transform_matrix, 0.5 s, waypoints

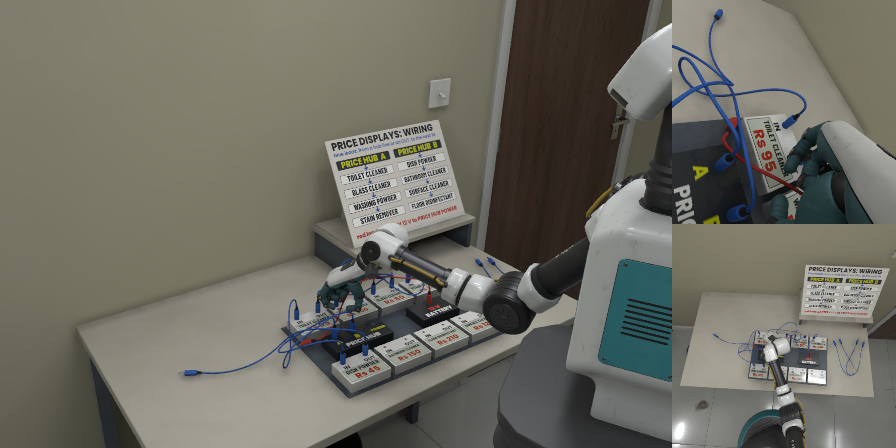R 601 -305 66, 0 -1 -100, 98 22 0, 12, tips 18 28 106, 18 66 108, 7 43 74, -10 40 66, -21 39 60. Base. Camera 30 861 899, 41 -81 -42, -89 -46 2
matrix: -0.217 0.976 0.000 0.601 0.976 0.217 -0.008 -0.305 -0.008 -0.002 -1.000 0.066; gripper: 0.012; thumb: 0.018 0.028 0.106; index: 0.018 0.066 0.108; middle: 0.007 0.043 0.074; ring: -0.010 0.040 0.066; little: -0.021 0.039 0.060
base: 0.000 0.000 0.000

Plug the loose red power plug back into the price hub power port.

matrix: -0.216 0.976 0.000 0.601 0.976 0.216 -0.008 -0.305 -0.008 -0.002 -1.000 0.066; gripper: 0.003; thumb: 0.018 0.033 0.106; index: 0.019 0.057 0.108; middle: 0.007 0.044 0.073; little: -0.021 0.039 0.059
base: 0.000 0.000 -0.001
